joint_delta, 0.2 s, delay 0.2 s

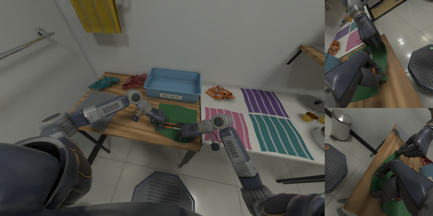R joints 56 27 -75 103 61 -90 -60, 366 -77 17, 0 1 -100, -4 100 1, 42, tips 15 18 124, 24 75 126, 6 75 125, -10 41 66, -21 40 60. L joints 52 63 -94 96 94 -67 -44, 395 89 51, -15 -1 -99, -8 100 0, 0, tips 15 -44 122, 17 -53 124, 7 -45 63, -10 -43 56, -22 -42 51. Torso joints 504. Base. Head 10 52. Camera 107 14 618, 61 11 -79, 17 -98 0

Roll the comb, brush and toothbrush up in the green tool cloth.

R503496497496497503495501t500500501i500500500m500500500r500500500l500500500 L500500500499500500500500t504472484i506528483m500500500r500500500l501501500 B500500500 E501499
